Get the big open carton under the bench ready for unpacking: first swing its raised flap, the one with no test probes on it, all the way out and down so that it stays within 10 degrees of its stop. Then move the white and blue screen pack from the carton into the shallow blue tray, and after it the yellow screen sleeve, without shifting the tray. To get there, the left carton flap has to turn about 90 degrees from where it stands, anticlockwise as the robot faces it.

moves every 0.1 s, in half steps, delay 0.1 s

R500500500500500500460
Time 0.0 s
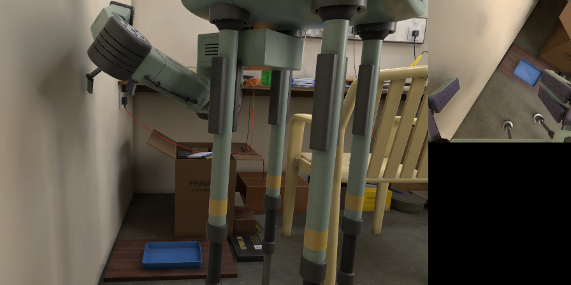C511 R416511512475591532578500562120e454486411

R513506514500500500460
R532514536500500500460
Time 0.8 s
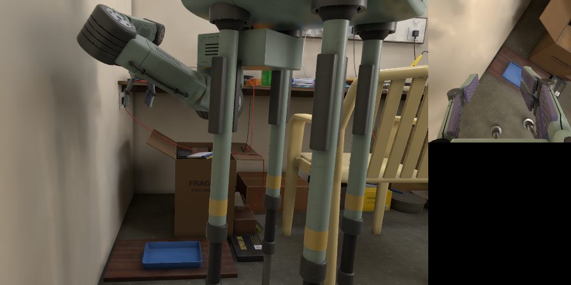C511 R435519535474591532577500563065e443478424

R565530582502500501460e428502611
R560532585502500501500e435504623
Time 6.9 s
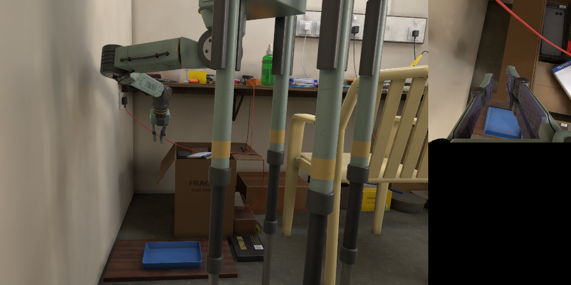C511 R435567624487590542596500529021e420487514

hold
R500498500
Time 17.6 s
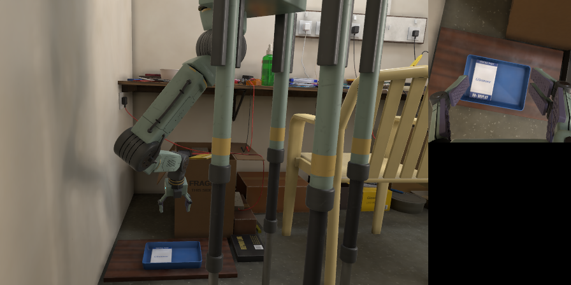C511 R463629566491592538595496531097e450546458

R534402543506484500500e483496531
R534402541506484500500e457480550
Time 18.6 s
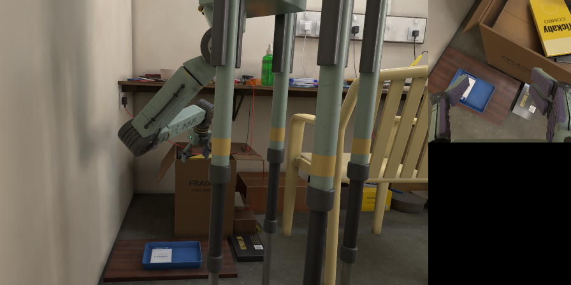C511 R483579595482590541581490557097e442540498

R533464598494490490500e502448627
R530476602492492490500
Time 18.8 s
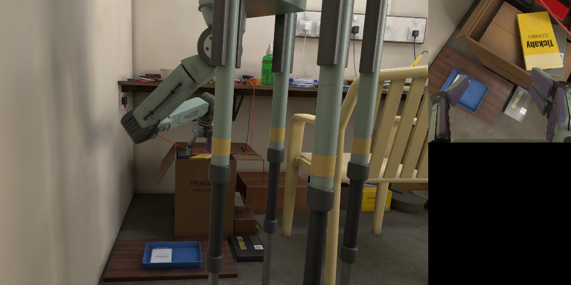C511 R486574605484591537579489561097e441534512

R526488602492492490500
R523496598492494490500
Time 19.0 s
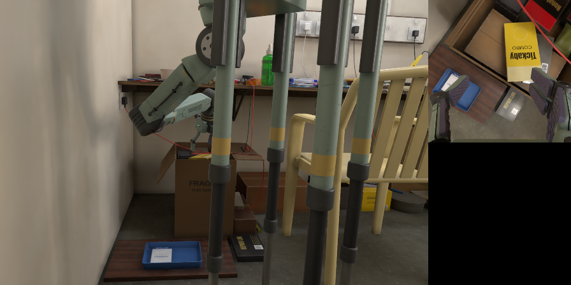C511 R489573617486593533576488564097e446531524

R519500576494496492500
R512500553496496493500
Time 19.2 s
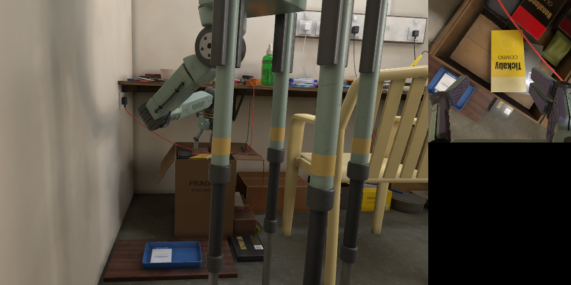C511 R492572625488595530574488566097e450528532

R505502528
hold
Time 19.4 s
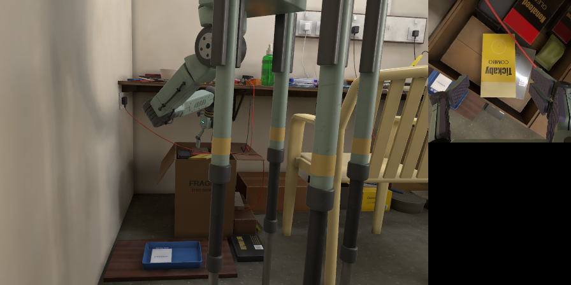C511 R493572629490595529573488567097e451527534

hold
hold
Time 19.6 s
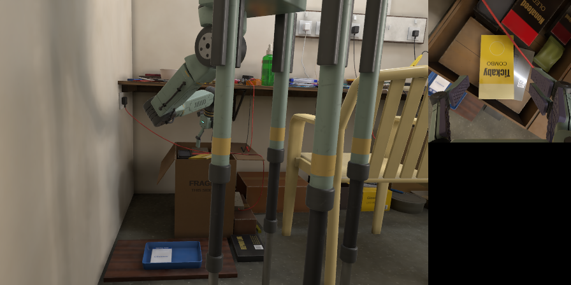C511 R493572629490595529573487567097e452527535

hold
hold
R498500499
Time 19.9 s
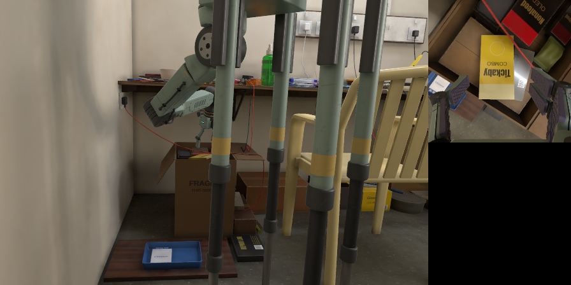C511 R493573629490595529573487567097e452527535

hold
R498502499
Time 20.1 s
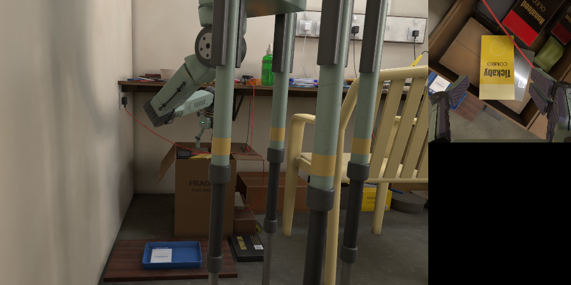C511 R492572629490595529573487567097e451527535

hold
hold
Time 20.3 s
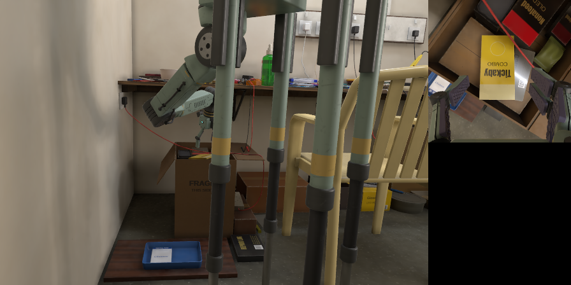C511 R492573629490595529574487567097e451527535

hold
R498512501493502494500
R495528503487502488500
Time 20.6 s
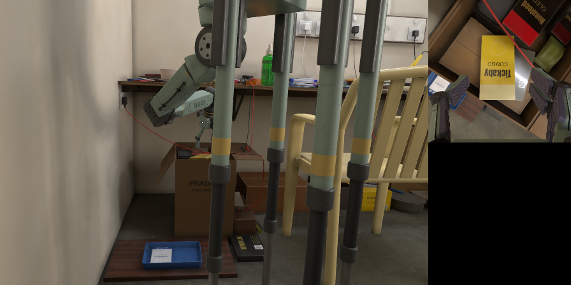C511 R492573629491595529574487566097e452527535

R493540502485502486500
R496546501485504486500
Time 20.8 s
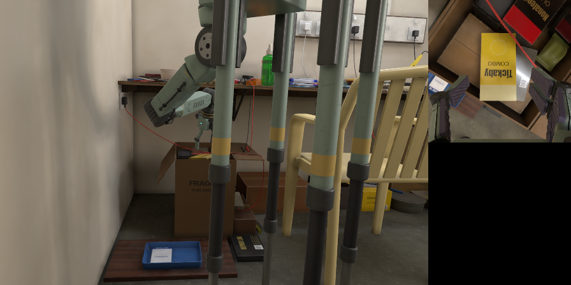C511 R491577629496597524573487567097e453527535

R499546502490502491500
R504540501497500497473
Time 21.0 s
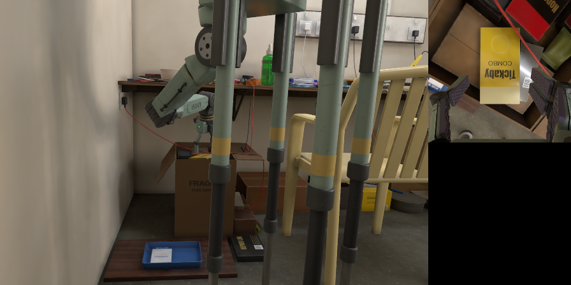C511 R491582630501598518574487566097e454528536

R504524499
R502508499
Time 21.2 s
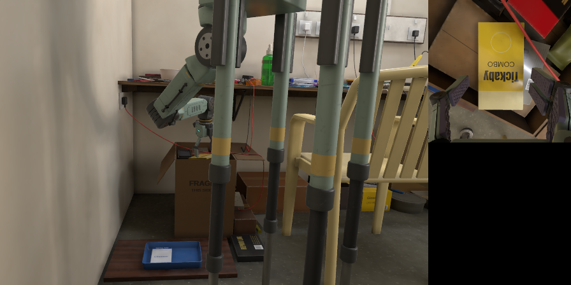C511 R492586630501598518574487566095e455529536

hold
hold
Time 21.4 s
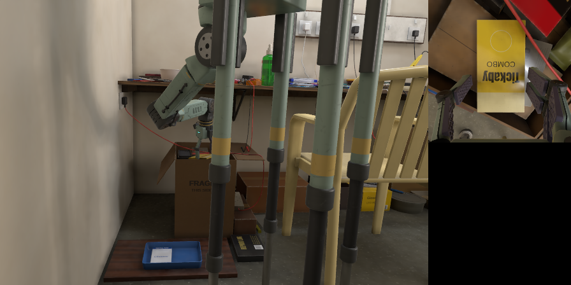C511 R492586629501598518574487566080e455529536

hold
hold
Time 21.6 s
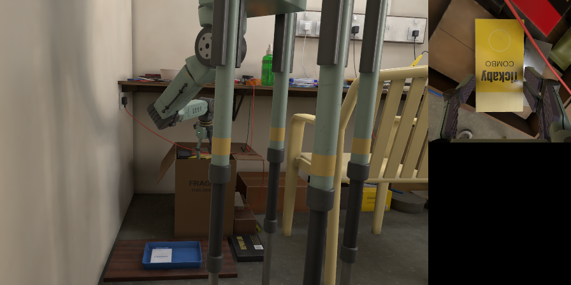C511 R492586629501598518574487566078e455529536

hold
R500500500500500500490
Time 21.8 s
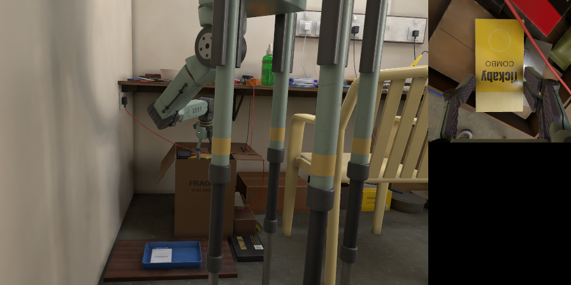C511 R492586629501598518574487566077e455529536

hold
R502500501
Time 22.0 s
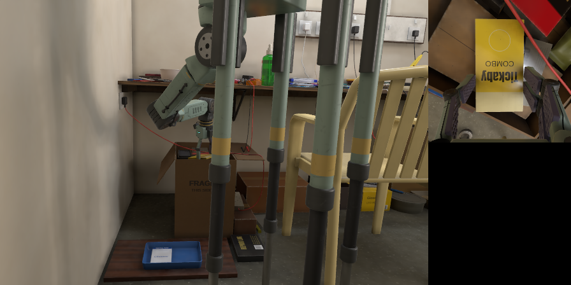C511 R492586629501598518574487566077e455529536

hold
hold
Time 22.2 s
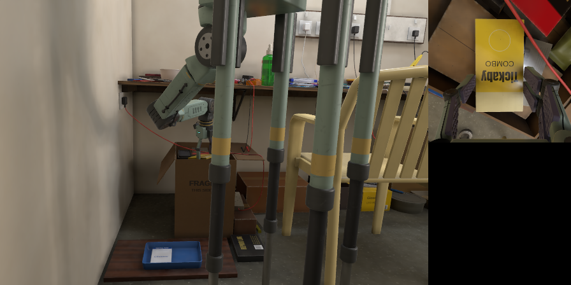C511 R492586629501598518574487566077e455529536

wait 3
R498490501
R499480498
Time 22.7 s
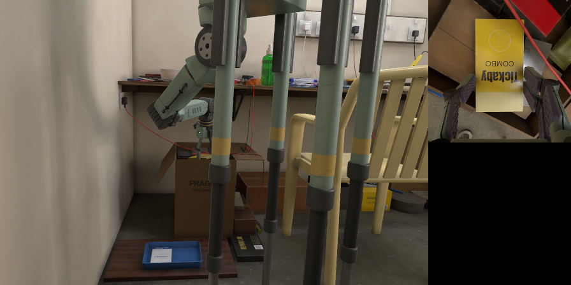C511 R492586629501598518574487566077e455529536

R509476475
R522476450501500502500
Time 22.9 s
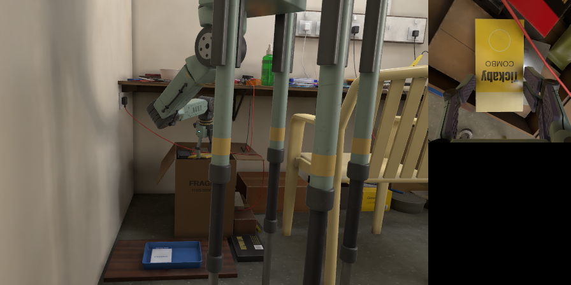C511 R492583629501598518574487566077e453529535

R523462438508498508500
R516444440515496514500
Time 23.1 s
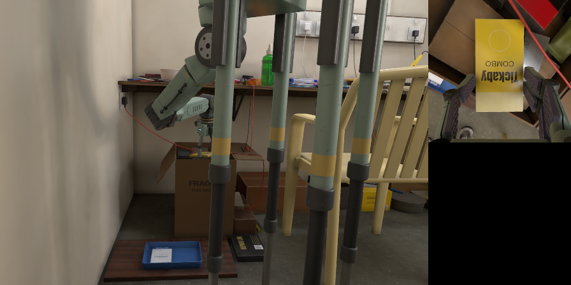C511 R495581622500598520574487566077e451531530

R510440449516496517500
R506450464515498514500e468478489
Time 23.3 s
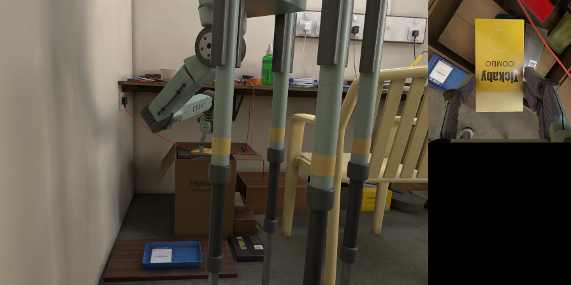C511 R496574616494596526573486566077e449531527

R501472482508498508500e473472501
hold
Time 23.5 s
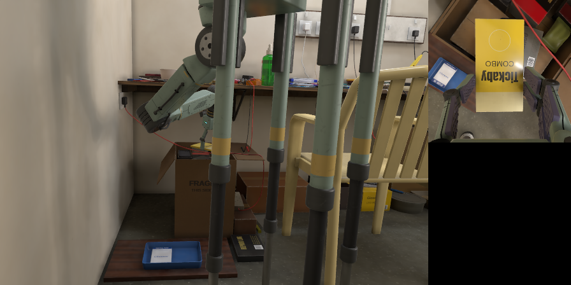C511 R497569613489594532574486566077e445528526

hold
hold
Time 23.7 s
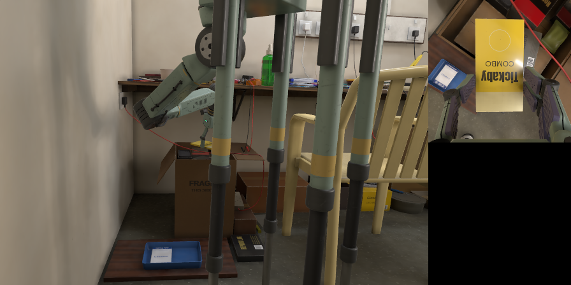C511 R497569612489594531573487567077e445528527

R496502468505504505500e480500474
R492508431510510509500e454488448
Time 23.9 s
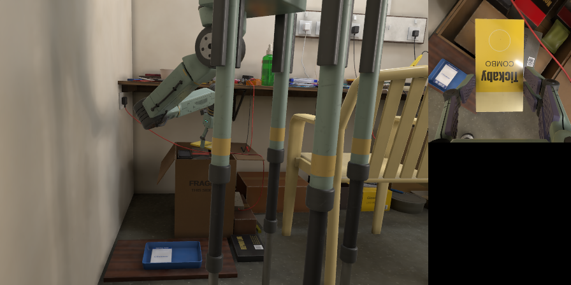C511 R497569612488594531574487566077e444528525

R488516408511512511500e447490427
R484528400508514510500e454498419
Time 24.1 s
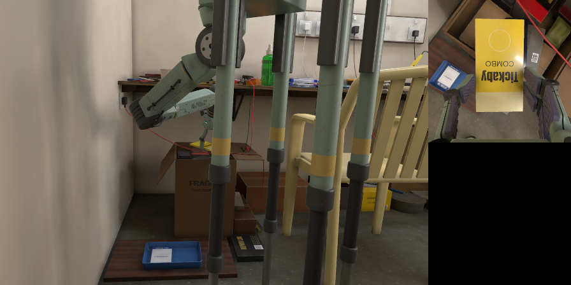C511 R496570603486592537577487562077e438527517

R481542402506516510500
R478554413504516509500
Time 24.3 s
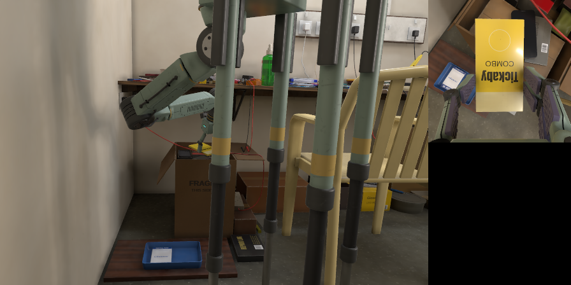C511 R494573592484590541581488557077e433527507

R477568423500518508500
R477580433498520506500
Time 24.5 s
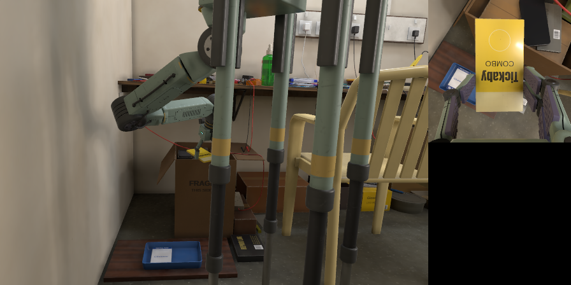C511 R492578585484589543584489554077e432527502

R477590448496518501500
R476596458494518500500
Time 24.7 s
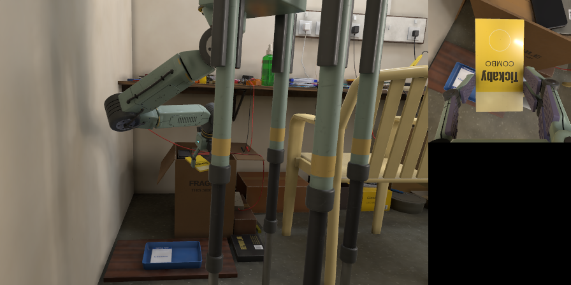C511 R489589576486589544589492546077e428525492

R477598465492518500500
R476598466492518500500
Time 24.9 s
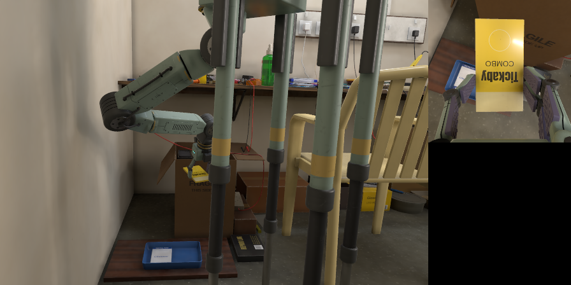C511 R487600572488590542592493540077e427524488

R474596466492518500500e502504478
R476598466492518500500e504506485
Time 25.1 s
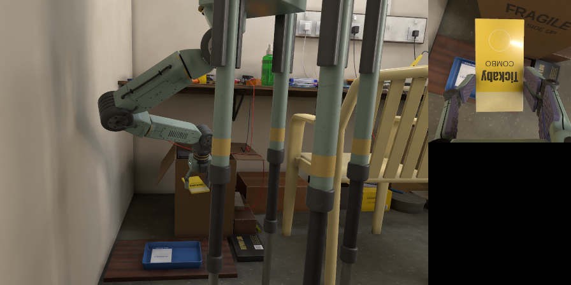C511 R484611569491591540594495534077e427524486

R476600466492518500500e506508493
R475598468492518500500e510516492
